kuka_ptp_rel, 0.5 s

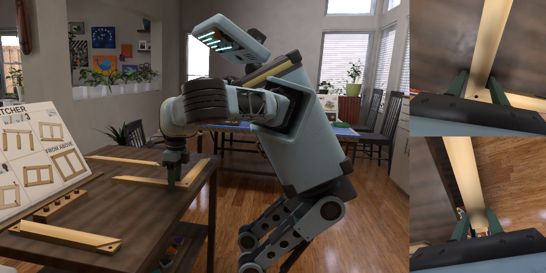R joints 135 66 -105 129 -86 85 -110, 399 -290 904, 1 0 -100, -14 -99 0, 37. L joints 136 60 -120 133 84 -73 65, 381 257 836, 2 0 -100, -13 -99 0, 50. Torso joints 369. Base. Camera 192 1168 1201, 10 -97 -21, -99 -11 3

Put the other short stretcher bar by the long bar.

R: GRIP(0.4)
L: PTP_REL {A1 3.13, A2 1.48, A3 2.62, A4 0.44, A5 4.64, A6 -3.34, A7 -1.88}
